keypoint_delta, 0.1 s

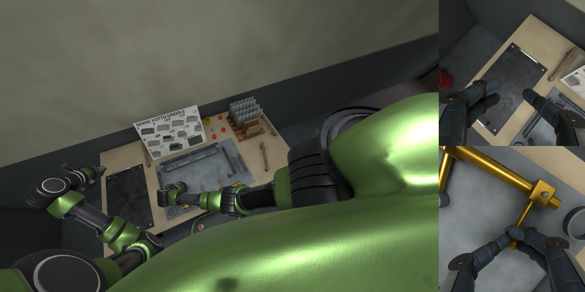R -224 957 178, -2 100 -2, -55 -3 -83, 2, tips 0 -10 144, 12 5 144, -12 12 146. L -555 647 186, -40 90 18, 53 7 85, 30, tips 0 24 146, 12 -23 147, -12 -23 147. Base. Camera 1003, 0 88 48, 100 0 0

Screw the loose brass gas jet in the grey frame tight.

R507500500483501483476498506t500512495i500496499m500489496 L500500500502501504497500496t500500500i500500499m500500499 B500500500
